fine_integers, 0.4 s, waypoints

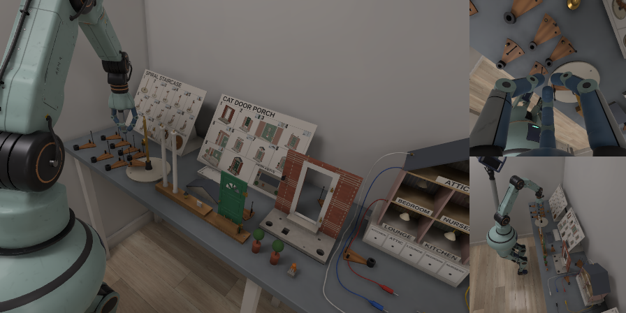R 389 285 935, -1 -2 -100, 29 -96 2, 12, tips 0 -14 146, 12 7 146, -12 7 146. Base. Camera -152 -559 1418, 73 44 -52, 57 -82 10
38945,28493,93471,30905,4526,-174,1199,0,-1396,14597,1208,673,14627,-1232,705,14633,0,0,0

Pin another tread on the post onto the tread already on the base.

42621,34492,92851,28778,12363,-62,1217,0,-1406,14598,1183,686,14619,-1198,667,14626,-9,-24,0
